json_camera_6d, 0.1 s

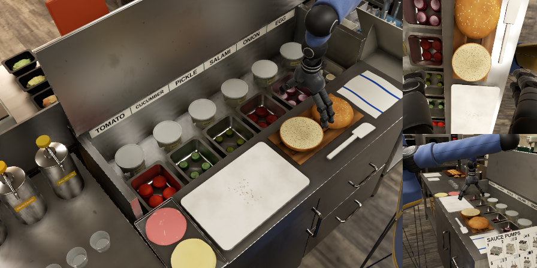R 362 -97 1468, 8 64 77, 65 55 -52, 152, tips 0 -103 170, 15 102 171, -15 102 171. Base. Camera 1369, -7 -64 -77
{"arm": {"position": [0.362, -0.097, 1.468], "rotation": [0.757, -0.538, 0.370, 0.649, 0.554, -0.522], "gripper": 0.152, "thumb": [0.000, -0.103, 0.170], "index": [0.015, 0.102, 0.171], "middle": [-0.015, 0.102, 0.171]}, "base": [0.000, 0.000, 0.000]}

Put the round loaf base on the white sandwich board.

{"arm": {"position": [0.362, -0.094, 1.471], "rotation": [0.757, -0.538, 0.370, 0.649, 0.554, -0.522], "gripper": 0.152, "thumb": [0.000, -0.104, 0.170], "index": [0.015, 0.102, 0.171], "middle": [-0.015, 0.102, 0.171]}, "base": [0.000, 0.000, 0.000]}
